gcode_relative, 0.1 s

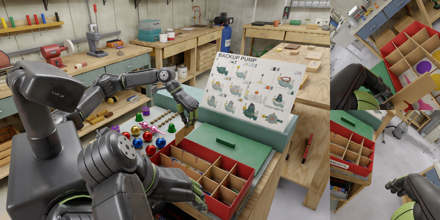R 218 -259 1124, 0 0 -100, 100 0 0, 96, tips 15 -12 123, 21 106 124, 4 106 125, -13 107 122, -28 104 102. L 526 121 1026, 3 -9 -100, -35 93 -9, 0, tips 15 -40 124, 23 -54 125, 6 -53 125, -10 -42 56, -22 -42 51. Base. Camera 72 -526 1531, 41 77 -48, 87 -49 -3

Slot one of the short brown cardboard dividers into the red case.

T2 G91 G1 X-10.8 Y-19.4 Z-0.3 A0.2 B0.4 C0.2 S0.0
